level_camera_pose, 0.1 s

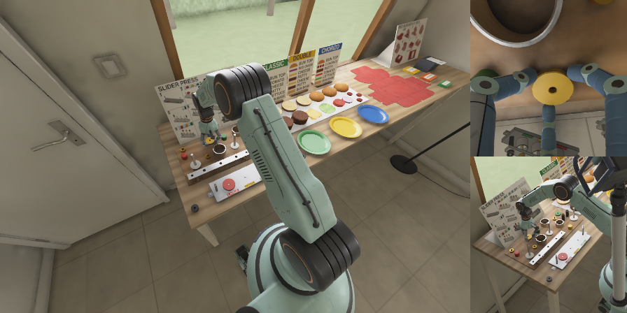R -132 647 566, 0 100 0, -99 0 17, 48, tips 0 -24 147, 28 17 147, -34 20 146. Base. Head -30 55. Camera 670, 0 82 58, 100 0 0
R467662392500600500401500517048t500500500i500500500m500500500 B500500500 E500500

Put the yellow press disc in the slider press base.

R467662392501600500401501517032t500504497i492495497m508495498
